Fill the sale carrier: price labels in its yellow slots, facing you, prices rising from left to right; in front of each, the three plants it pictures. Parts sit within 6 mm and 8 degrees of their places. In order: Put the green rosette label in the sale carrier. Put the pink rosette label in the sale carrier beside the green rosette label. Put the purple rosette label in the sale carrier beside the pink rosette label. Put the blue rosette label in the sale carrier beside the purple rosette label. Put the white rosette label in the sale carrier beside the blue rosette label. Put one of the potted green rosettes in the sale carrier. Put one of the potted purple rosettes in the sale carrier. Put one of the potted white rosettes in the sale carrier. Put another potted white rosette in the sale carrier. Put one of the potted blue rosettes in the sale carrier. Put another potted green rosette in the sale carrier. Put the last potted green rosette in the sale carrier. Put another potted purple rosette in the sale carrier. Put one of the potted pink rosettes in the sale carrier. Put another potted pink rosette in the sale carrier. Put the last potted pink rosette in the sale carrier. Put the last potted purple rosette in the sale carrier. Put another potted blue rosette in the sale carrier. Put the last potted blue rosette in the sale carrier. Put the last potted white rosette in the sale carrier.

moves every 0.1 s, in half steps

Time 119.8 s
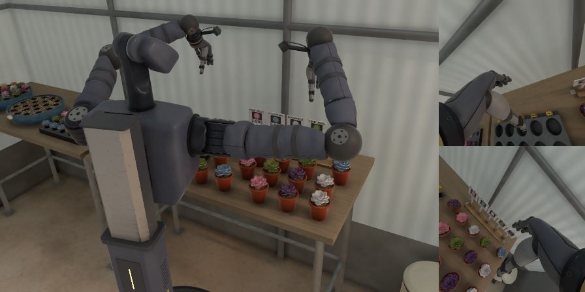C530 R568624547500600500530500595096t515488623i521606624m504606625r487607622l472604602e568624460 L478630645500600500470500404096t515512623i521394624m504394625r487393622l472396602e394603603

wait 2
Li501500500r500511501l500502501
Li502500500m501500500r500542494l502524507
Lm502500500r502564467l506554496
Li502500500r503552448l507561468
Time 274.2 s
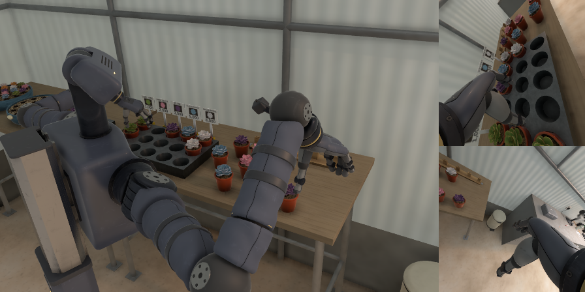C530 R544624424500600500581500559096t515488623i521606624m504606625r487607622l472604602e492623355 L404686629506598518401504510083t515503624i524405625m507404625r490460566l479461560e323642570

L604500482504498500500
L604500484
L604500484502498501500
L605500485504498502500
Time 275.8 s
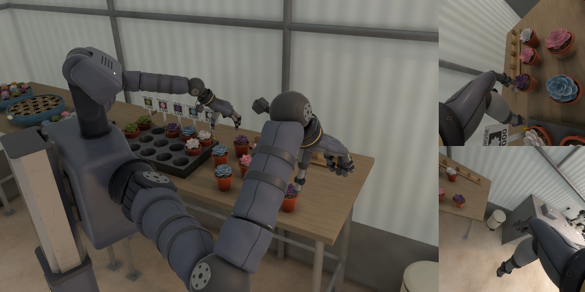C530 R544624424500600500581500559096t515488623i521606624m504606625r487607622l472604602e492624355 L498686615501597526400500505083t515503624i524405625m507404625r490460566l479461560e395624598

L587522487
L558530491
L526530497
L506518501
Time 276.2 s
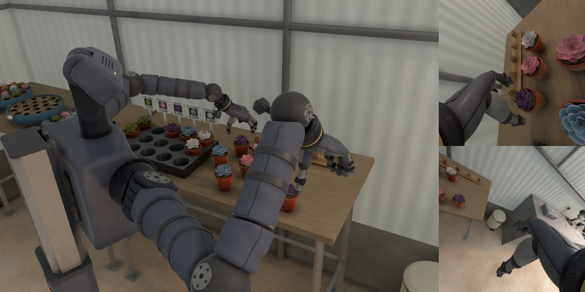C530 R545624424500600500581500559096t515488623i521606624m504606625r487607622l472604602e492624355 L511692612501596527400500504083t515503624i524405625m507404625r490460566l479461560e409627596

hold
hold
hold
L500512500502500501500
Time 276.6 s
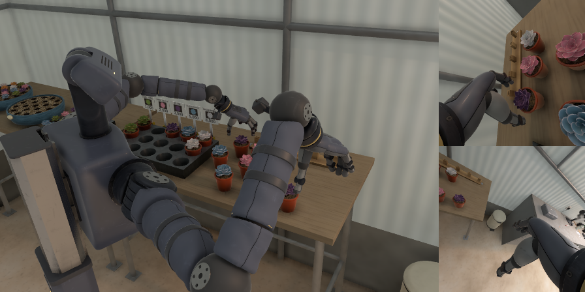C530 R544624424500600500581500559096t515488623i521606624m504606625r487607622l472604602e492624355 L511693612501596527400500504083t515503624i524405625m507404625r490460566l479461560e409628596

L500526500
L500544500e510514498
L500554500502498501500t500496500i500504500m500504500e512518497
L498546499t500495500i500505500m500505500e510518498
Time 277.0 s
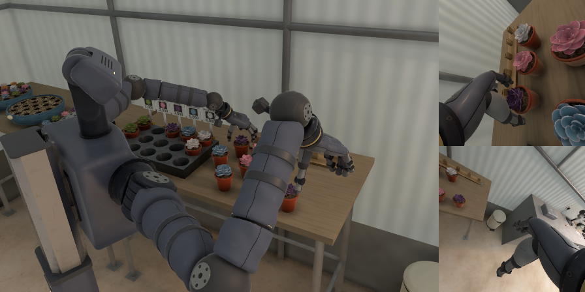C530 R544624424500600500581500559096t515488623i521606624m504606625r487607622l472604602e492623355 L511701613501596528400500503082t515502625i524405625m507405625r490460566l479461560e411631595

L498530499e503512499
L500514500t500496500i500505500m500505500e503506499
Lt500496500i500505500m500505500e498502499
Lt500496500i500505500m500505500
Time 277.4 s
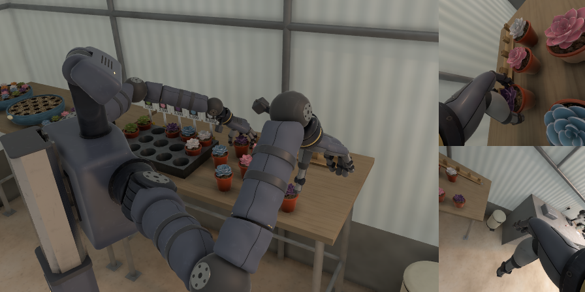C530 R544624424500600500581500559096t515488623i521606624m504606625r487607622l472604602e492624355 L511706612500596528400500503069t515496625i524412625m506411625r490460566l479461560e412633595

L500500500t500496500i500505500m500505500
Lt500501500i500505500m500505500
L500502500i500505500m500500499
Lt500496500i500501500m500501499
Lt500489500i500501500m500502499r500500498l500500498
Lt501484500i499503500m500506500r500500497
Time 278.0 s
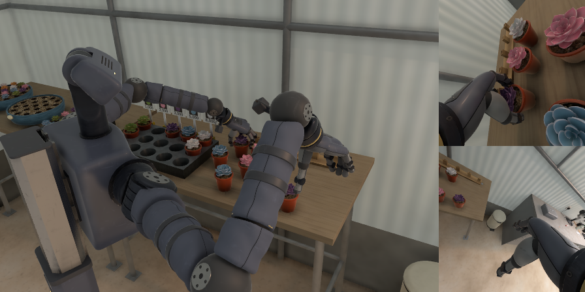C530 R544624424500600500581500559096t515488623i521606624m504606625r487607622l472604602e492624355 L511706612500596528400500503064t515495624i524417625m506414625r490460566l479461559e412633595

Li499505500r500500497l501500497
L500498500t501486499i499507499m500508499r500500497
L500486500r500500497l501499497
L500468500r500500497
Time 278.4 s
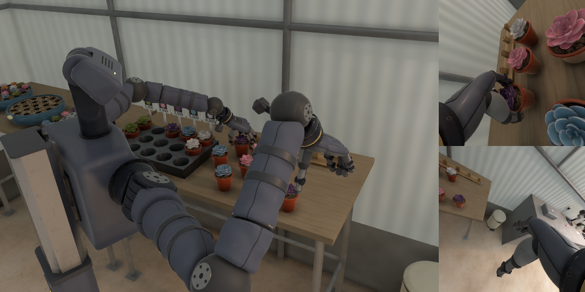C530 R545624424500600500581500559096t515488623i521606624m504606625r487607622l472604602e492624355 L511704613500596528400499503062t516493624i524417625m506415625r490460561l479460555e412633595

L500438500t500487500i500507500r500500497l500500498
L496414498r500500497l500500498e486458502
L486404502e474452503
L469406505e457456506
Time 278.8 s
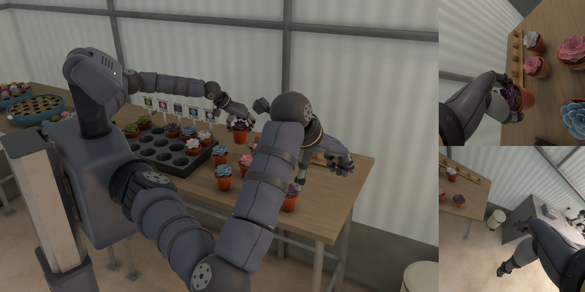C530 R545624424500600500581500559096t515488623i521606624m504606625r487607622l472604602e492624355 L509686613501596528400500503062t516493625i524417625m507415625r491460559l479460553e408625596

L443424512i499506500r500499498l500499498
L421446517
L404472520
L399488520r499499499l500499499
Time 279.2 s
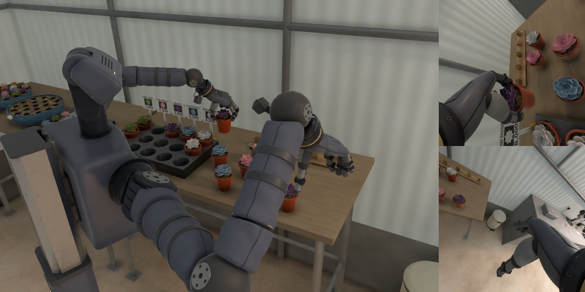C530 R544624424500600500581500559096t515488623i521606624m504606625r487607622l472604602e492624355 L491676617501596528400500503062t516493625i524417625m507415625r491459557l479459551e391621598

L399496520
L399500520
L399500520498502499500r500498499e406512487
L398500522
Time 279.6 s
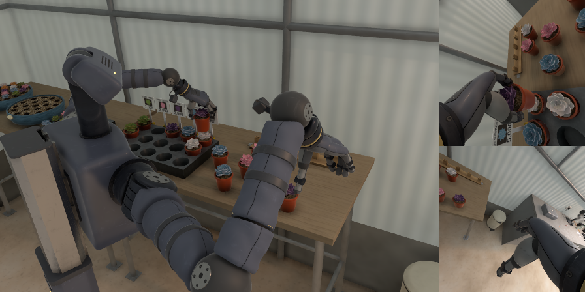C530 R544624424500600500581500559096t515488623i521606624m504606625r487607622l472604602e492624355 L468676621502596528400501504062t516493625i524417625m507415625r490458556l478458551e368624597

L398500522
L397500519
L399498520
L399498520
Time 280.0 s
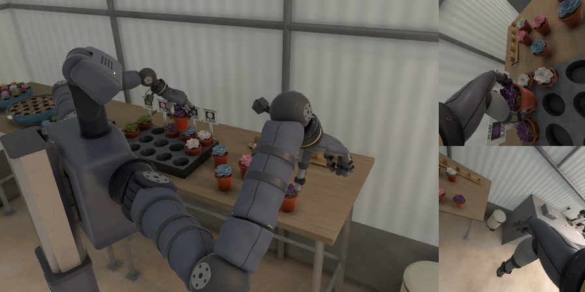C530 R544624424500600500581500559096t515488623i521606624m504606625r487607622l472604602e492624355 L446676626502596528400501504062t516493625i524417625m507415625r490457556l478458550e348630591

L399502520
L402510519
L416530517
L438546514
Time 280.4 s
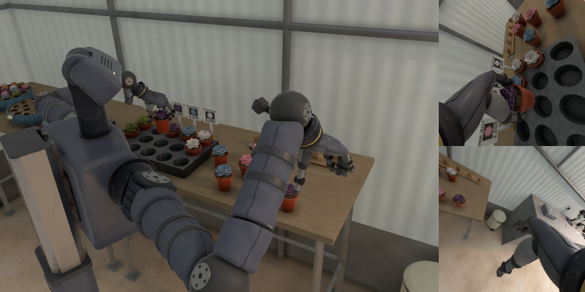C530 R544624424500600500581500559096t515488623i521606624m504606625r487607622l472604602e492624355 L425680630502596528400501504062t516493625i524417625m507415625r490457556l478458550e334637581

L465546507
L488534503
L498518499
hold
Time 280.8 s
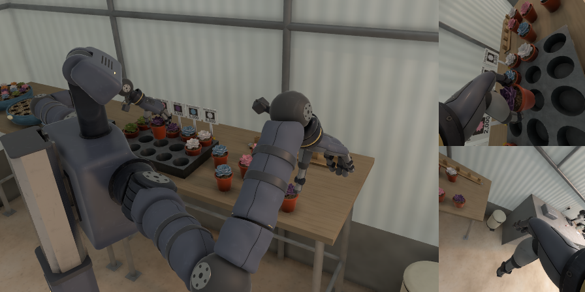C530 R544624424500600500581500559096t515488623i521606624m504606625r487607622l472604602e492624355 L422687630502596528400500504062t516493625i524417625m507415625r490457556l478458550e331638579

hold
hold
L502498501
L502500501
L500508500
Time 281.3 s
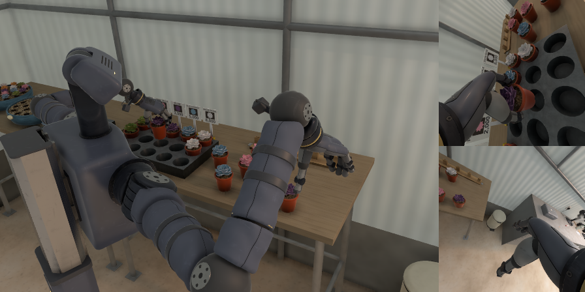C530 R544624424500600500581500559096t515488623i521606624m504606625r487607622l472604602e492624355 L423687630502596528400500504062t516493625i524417625m507415625r490457556l478458550e331638579

L498520499
L498540499t499487499
L499558497e505504503
L501560498e505508503
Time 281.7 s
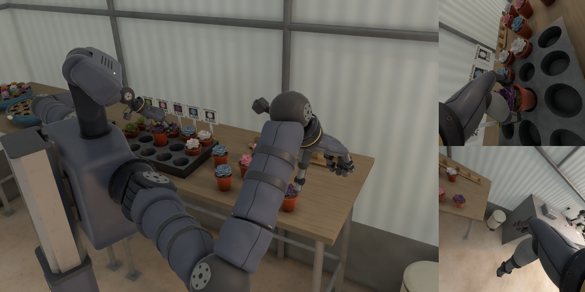C530 R544624424500600500581500559096t515488623i521606624m504606625r487607622l472604602e492624355 L422698630501596528400500504062t515493624i524417625m507415625r490457556l478458550e331638579

L500552500e506502505
L498536499
L498522499t500490500i500505500m500506500
Lt500497500i500502500m500502500
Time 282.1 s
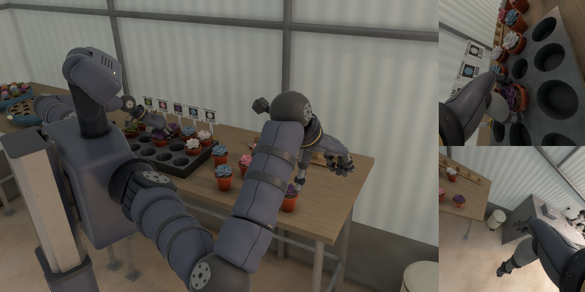C530 R544624424500600500581500559096t515488623i521606624m504606625r487607622l472604602e492623355 L422705630501596528400500504062t515493624i524417625m507415625r490457556l478458550e332638580

Lt500501500i500499500m500499500
Lt500502500i500498500m500498500
Lt500503500i500496500m500497500
Lt500504500i500496500m500496500
Lt500508500i500490500m500491500r500502504l500501503
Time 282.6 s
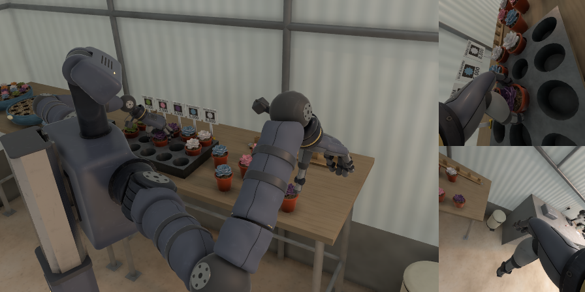C530 R544624424500600500581500559096t515488623i521606624m504606625r487607622l472604602e492623355 L422705630501596528400500504070t515497624i524413625m507411625r490457556l478458550e332638580

Lt500506500r500501503
Lt500503500m500495500r500502507l501502506
L500498500r500501504l500501503
L500486500
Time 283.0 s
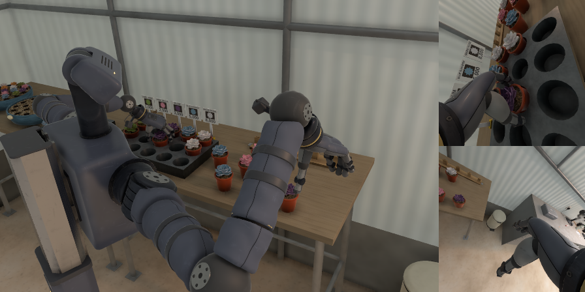C530 R544624424500600500581500559096t515488623i521606624m504606625r487607622l472604602e492623355 L422704630501596528400500504083t515502624i524405626m507404625r490459562l479460556e332638580

L500470500r500500502l500500502
L503444499
L511424496r500500502
L537430487500498500500r500500502l500500502
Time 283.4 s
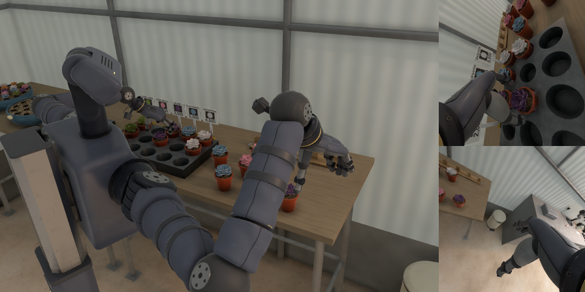C530 R544624424500600500581500559096t515488623i521606624m504606625r487607622l472604602e492623355 L423693630502596528400501504083t515502624i524405625m507404625r490459564l478460558e331638580

L570448476r500500502
L589472472499496502500l501500501
L595492469499496502500l501500501
L599500466500496500500
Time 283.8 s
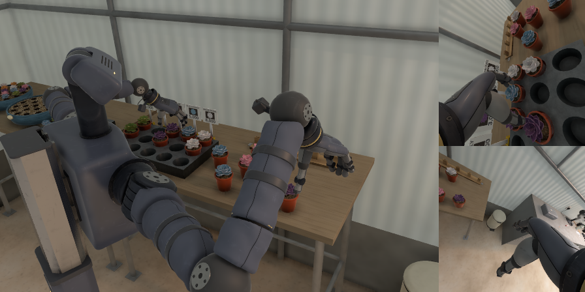C530 R544624424500600500581500559096t515488623i521606624m504606625r487607622l472604602e492623355 L441686624500596527400500501083t515502624i524405625m507404625r490459566l479461559e342633588

L597500465501494498500
L597500465501494498500e585470535
L597500465500496500500
L598498468500494500500
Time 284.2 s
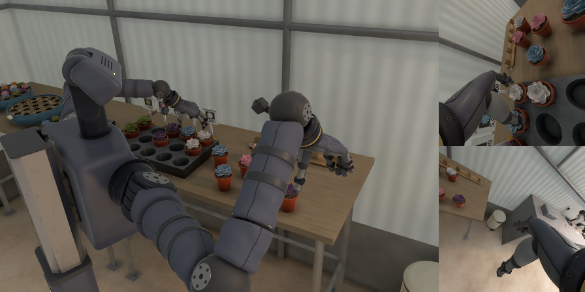C530 R544624424500600500581500559096t515488623i521606624m504606625r487607622l472604602e492624355 L463686616499596528400500498083t515502624i524405625m507404625r490459566l479461560e361627596

L598500468498494499500
L596500467499494497500
L596500467501494498500
L596500467e600484500
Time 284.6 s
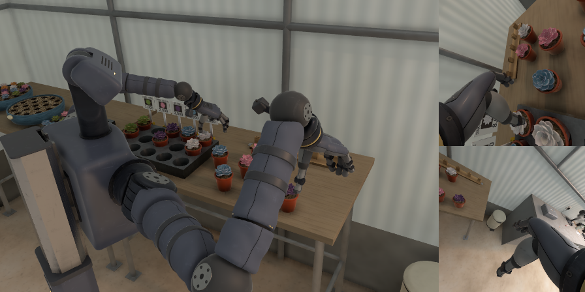C530 R544624424500600500581500559096t515488623i521606624m504606625r487607622l472604602e492624355 L485686609498596527400500493083t515502624i524405625m507404625r490459566l479461560e383624599

L596498467500496500500e604484493
L596498467500494500500e600492487
L596500467501494498500e601500480
L598500468501496498500e600502473
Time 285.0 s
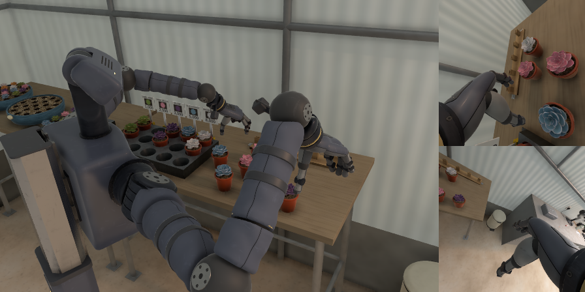C530 R544624424500600500581500559096t515488623i521606624m504606625r487607622l472604602e492624355 L507686602497596527401500489083t515502624i524405625m507404625r490459566l479461560e406622596

L596504467501496498500e596504467
L588514470501496498500e589510463
L575526474
L545530484
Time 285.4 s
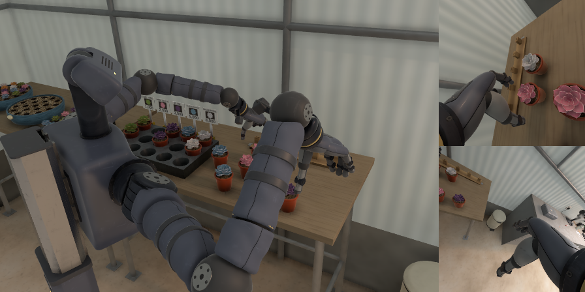C530 R545624424500600500581500559096t515488623i521606624m504606625r487607622l472604602e492624355 L526689595496596527401500486083t515502624i524405625m507404625r490459566l479461560e426624588

L519526494
L504514500
L500506500500500500500
hold
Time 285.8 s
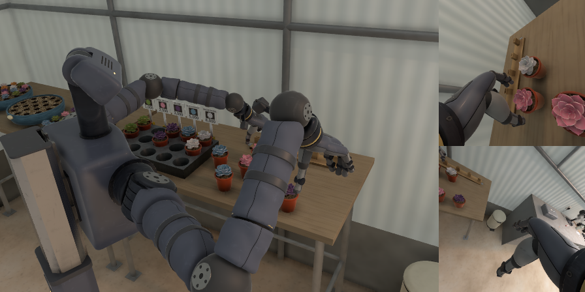C530 R544624424500600500581500559096t515488623i521606624m504606625r487607622l472604602e492624355 L529693594496596527401500486083t515502624i524405625m507404625r490459566l479461560e429627587

hold
L497510501
L497524501
L499542502
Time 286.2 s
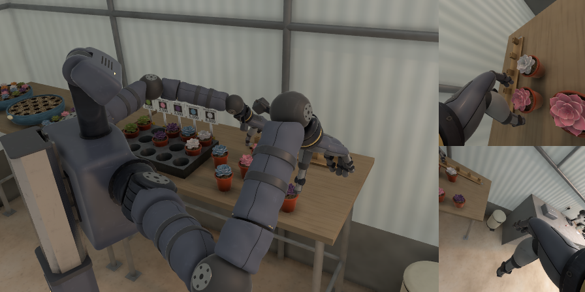C530 R544624424500600500581500559096t515488623i521606624m504606625r487607622l472604602e492624355 L529695594496596527401500486083t515502624i524405625m507404625r490459566l479461560e429628587

L500554500t500495500i499504500m500504500
L501546498i499505500m500505500
L501530498t500495500
L500512500t500495500i500504500m500505500
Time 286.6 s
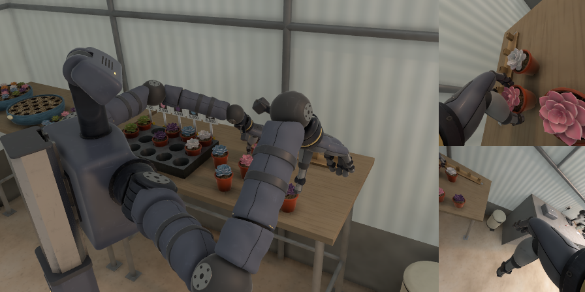C530 R545624424500600500581500559096t515488623i521606624m504606625r487607622l472604602e492624355 L529705594496596527401500486074t515497624i523409625m507408625r490459566l479461560e431633586

L498504499t500495500i500505500m500505500
L500500500t500495500m500505500
Lt500501500i500505500m500505500
L500500500i500505500m499500500
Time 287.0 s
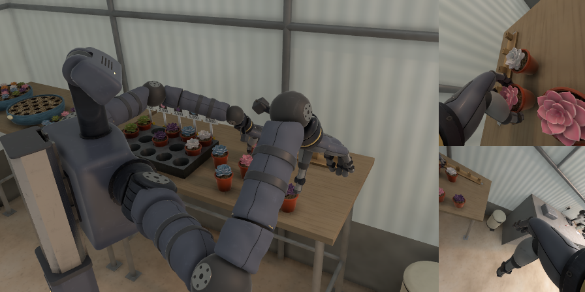C530 R544624424500600500581500559096t515488623i521606624m504606625r487607622l472604602e492624355 L529706594496596527401500486067t515496624i523415625m507413626r490459566l479461560e431634586

L500502500t500499500i500499500
Lt500492500i500499500m500502499l500500499
Lt501486500i500502500m500505499r500500497l500500497
Lt501485500i500506500m500507499
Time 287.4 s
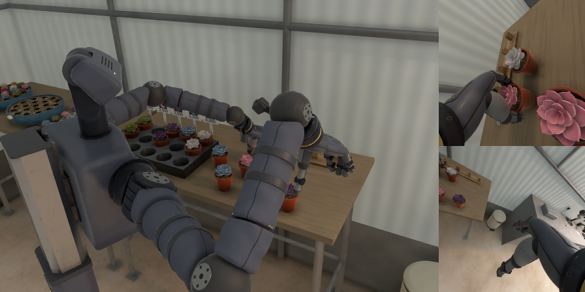C530 R544624424500600500581500559096t515488623i521606624m504606625r487607622l472604602e492624355 L529706594496596527401500486064t515492624i524414625m506413625r490459564l479461558e431634586

Lt500488500i500507500r500500497
L500496500t500488499i499508499m500509499r500500497l501499498
L500484500l501499498e500486500
L500464500i499507500r500500497l501499498e497474501
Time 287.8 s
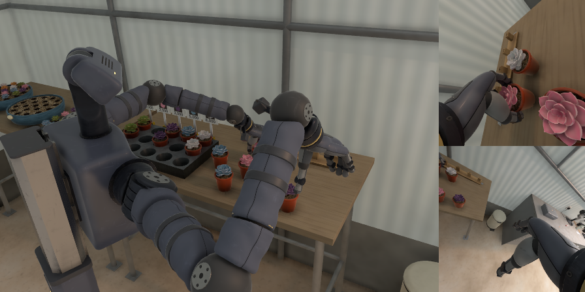C530 R545624424500600500581500559096t515488623i521606624m504606625r487607622l472604602e492624355 L529704594496596527401500486062t515493624i523416625m506414625r490459561l479460555e431633586

L498436499t500486499m500507499r500500497l500500498e494466504
L495412502e488456505
L481400506r500499497l500500498e470448512
L464404514e458450517
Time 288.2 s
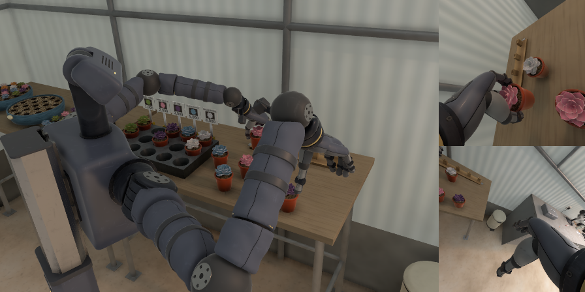C530 R545624424500600500581500559096t515488623i521606624m504606625r487607622l472604602e492624355 L526685595496596527401500486062t515492624i523415625m506414625r491459558l479460553e427623588

L438426523
L415452532500498500500r499499499l500499499
L405476540
L401492543e404498529
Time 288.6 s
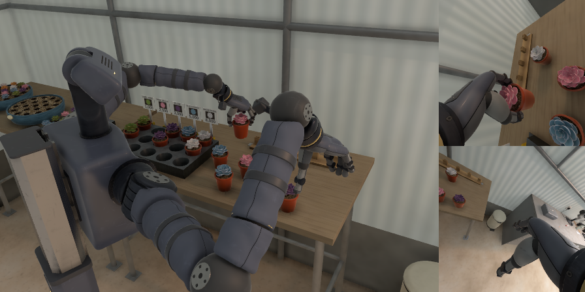C530 R544624424500600500581500559096t515488623i521606624m504606625r487607622l472604602e492624355 L508676602496596527401501485062t515492624i523415625m506414625r490458557l478459552e409618595

L401498543r500499499l500499499e403500521
L403498544e401506516
L404500547e403512511
L403500548e407514504
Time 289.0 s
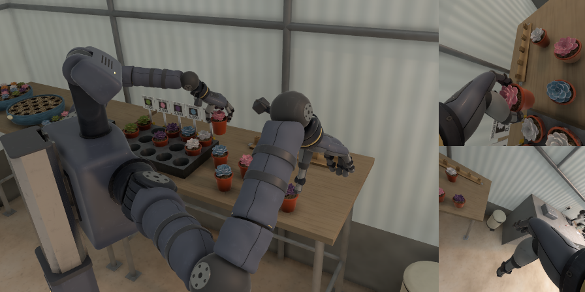C530 R544624424500600500581500559096t515488623i521606624m504606625r487607622l472604602e492623355 L486676613496596527401501485062t515492624i523415625m506414625r490457556l478458551e387619598

L404500551e408516497
L406498552
L407500555
L407500555
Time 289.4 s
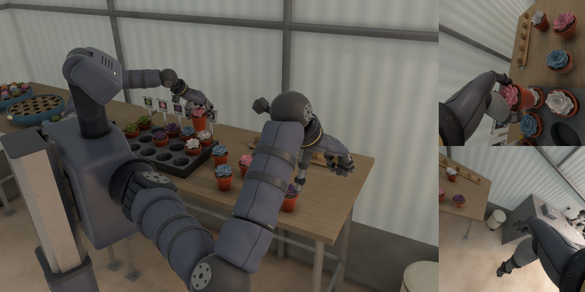C530 R544624424500600500581500559096t515488623i521606624m504606625r487607622l472604602e492624355 L465676625496596527401500485062t515492624i523415625m506414625r490457556l478458551e366624597

L408498555
L411498559
L410500561
L412500562
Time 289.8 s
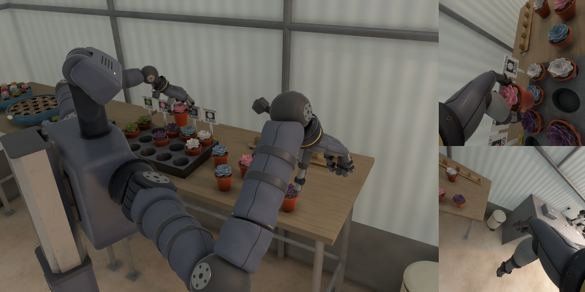C530 R544624424500600500581500559096t515488623i521606624m504606625r487607622l472604602e492624355 L445676638497596527401501485062t515492624i523415625m506414625r490457556l478458551e351630592

L414498563502500501500
L413500564
L415500565
L419506565
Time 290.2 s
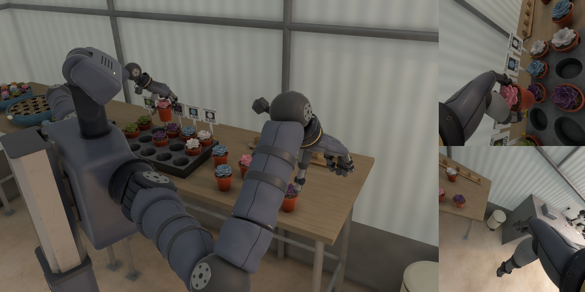C530 R544624424500600500581500559096t515488623i521606624m504606625r487607622l472604602e492624355 L426676652497596528401501485062t515492624i523415625m506414625r490457556l478458551e343633588

L430528557
L446548547
L469546527
L489534508
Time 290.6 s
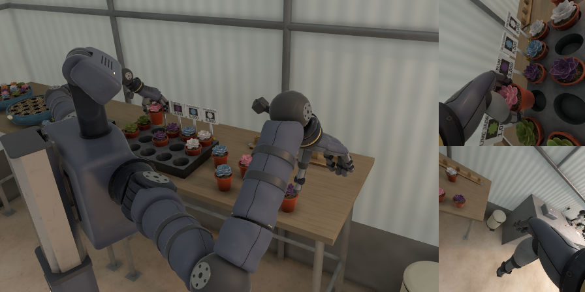C530 R544624425500600500581500559096t515488623i521606624m504606625r487607622l472604602e492624355 L416685661496596528401500486062t515492624i523415625m506414625r490457556l478458551e342634587

L498518499
hold
hold
hold
L500508500
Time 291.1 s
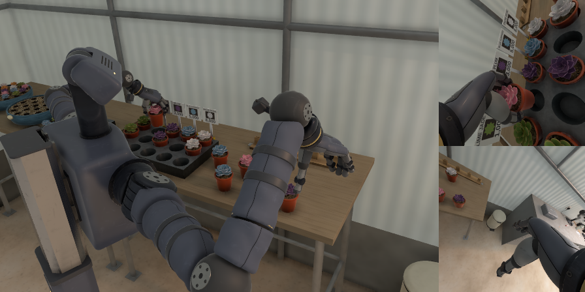C530 R544624424500600500581500559096t515488623i521606624m504606625r487607622l472604602e492624355 L415687661496596528401500485062t515492624i523415625m506414625r490457556l478458551e342634587

L499522497
L499542497
L499556497
L500560500
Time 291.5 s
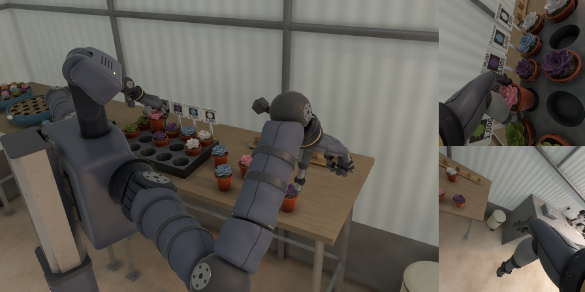C530 R544624424500600500581500559096t515488623i521606624m504606625r487607622l472604602e492624355 L415696660496596528401500485062t515492624i523415625m506414625r490457556l478458551e342635587

L500554500
L501538498
L499524497t500490500i500505500m500505500
L500508500t500497500i500502500m500502500
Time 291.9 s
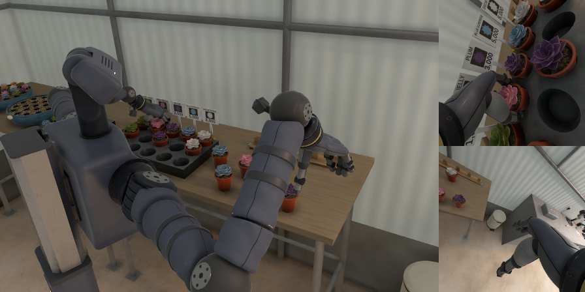C530 R544624424500600500581500559096t515488623i521606624m504606625r487607622l472604602e492624355 L415705660496596528401500485063t515492624i523415625m506414625r490457556l478458551e344635589

Lt500501500i500499500m500499500
L500498500t500502500i500498500m500498500
Lt500503500i500496500m500497500
Lt500504500i500496500m500496500
